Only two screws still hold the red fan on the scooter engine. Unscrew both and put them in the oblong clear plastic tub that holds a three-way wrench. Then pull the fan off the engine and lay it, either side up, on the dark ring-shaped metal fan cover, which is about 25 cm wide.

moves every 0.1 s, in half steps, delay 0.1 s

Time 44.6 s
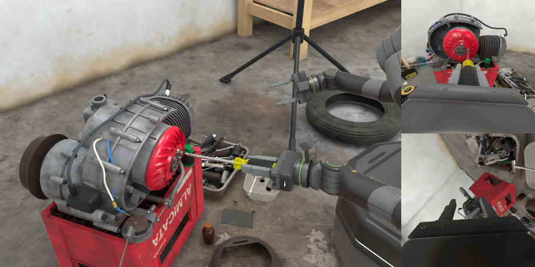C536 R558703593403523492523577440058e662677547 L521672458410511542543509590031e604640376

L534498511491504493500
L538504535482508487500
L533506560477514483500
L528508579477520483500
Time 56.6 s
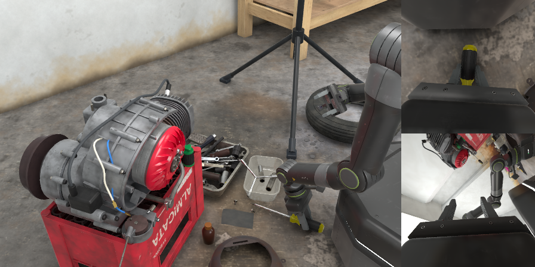C536 R595700567437477426538574444059e669674560 L579777501533593481451500413030e596685462

hold
hold
L500500500500500500520
hold
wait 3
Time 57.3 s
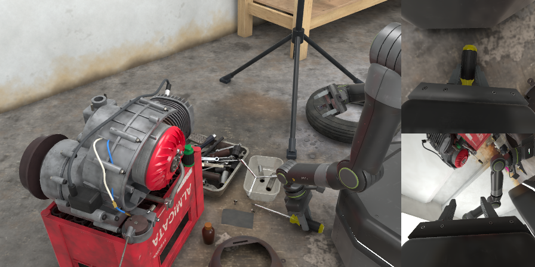C536 R595700567437477426538574444059e669674560 L579778501533593482451500413034e596684462

hold
hold
hold
L500482500
L500456500
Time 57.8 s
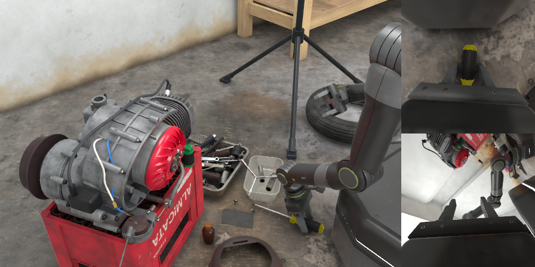C536 R595700567437477426538574444059e669674560 L579777501533593482451500413050e595684463

L498436498502498502469
L492426499505496505500
L473430496508488515500
L446444492517476530500
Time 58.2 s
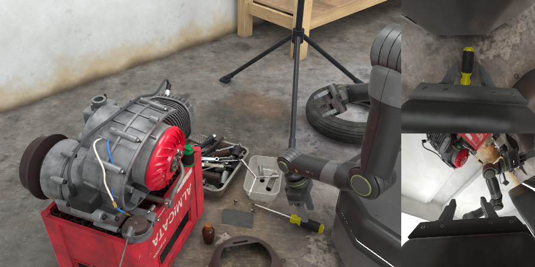C536 R595700567437477426538574444059e669674560 L577763501530594485453501412049e601685456

L430452488524468539500
L423450487526466541500
L421444485527466543500
L419442484529466542500
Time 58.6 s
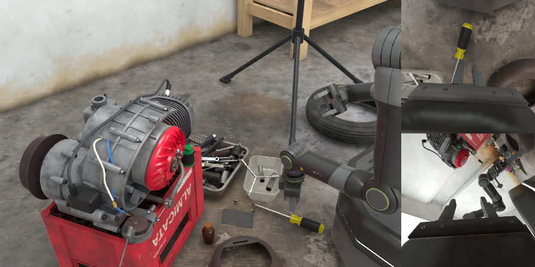C536 R595700567437477426538574444059e669674560 L562752499503600506474507404019e606684442

L419440484529466542500
L418436482529466542500
L420432479529466542500
L422430477529468542500
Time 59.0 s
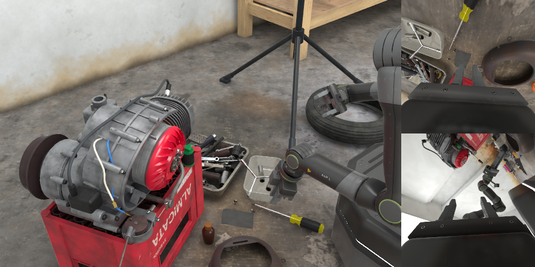C536 R595700567437477426538574444059e669674560 L544738495468592524495523403019e609681428

L422428475530470542500
L421424473530470542500
L421422471532470542500
L421420471533470544500
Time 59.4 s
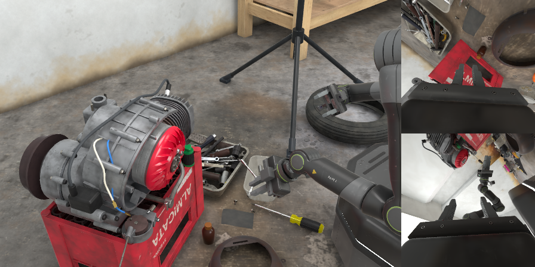C536 R595700567437477426538574444059e669674560 L527722490436571531506545411019e608677417

L423418471535474543500
L427418468536478541500
L427416468536482541500
L427414470539486543500
